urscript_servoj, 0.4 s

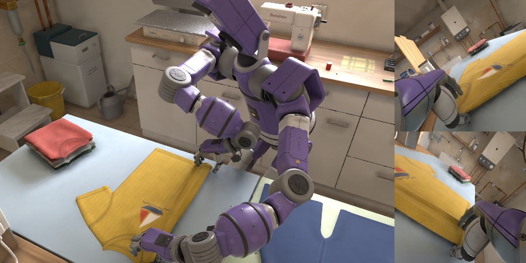R joints 124 -21 -109 104 -89 115 3, 313 75 24, 8 -13 -99, 51 -85 16, 47, tips 15 15 124, 21 78 125, 4 77 126, -13 75 123. L joints 85 48 -49 57 118 -62 -72, 635 272 26, 20 -32 -93, -48 79 -38, 44, tips 15 -18 124, 21 -78 126, 4 -78 125, -13 -77 123. Torso joints 390. Base. Camera 815 784 850, -43 -66 -61, -84 55 0
servoj([2.1641, -0.3598, -1.9069, 1.8102, -1.5456, 2.0018, 0.0473]) # right
rq_move(129) # right
set_thumb([0.015, 0.015, 0.124]) # right
set_index([0.021, 0.078, 0.125]) # right
set_middle([0.004, 0.077, 0.126]) # right
set_ring([-0.013, 0.075, 0.123]) # right
servoj([1.4867, 0.8309, -0.8483, 1.0033, 2.0661, -1.0836, -1.2594]) # left
rq_move(138) # left
set_thumb([0.015, -0.018, 0.124]) # left
set_index([0.021, -0.078, 0.126]) # left
set_middle([0.004, -0.078, 0.125]) # left
set_ring([-0.013, -0.077, 0.123]) # left
set_torso([0.390])
set_base([0.000, 0.000, 0.0000])

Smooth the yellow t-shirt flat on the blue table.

servoj([2.1669, -0.3481, -1.8890, 1.8196, -1.5462, 1.9929, 0.0461]) # right
rq_move(120) # right
set_thumb([0.015, 0.014, 0.124]) # right
set_index([0.021, 0.080, 0.126]) # right
set_middle([0.004, 0.080, 0.126]) # right
set_ring([-0.013, 0.080, 0.122]) # right
servoj([1.5547, 0.8358, -0.9187, 1.0343, 1.9624, -1.1041, -1.1435]) # left
rq_move(113) # left
set_thumb([0.015, -0.011, 0.124]) # left
set_index([0.021, -0.080, 0.126]) # left
set_middle([0.004, -0.080, 0.126]) # left
set_ring([-0.012, -0.080, 0.121]) # left
set_base([0.000, 0.000, 0.0001])
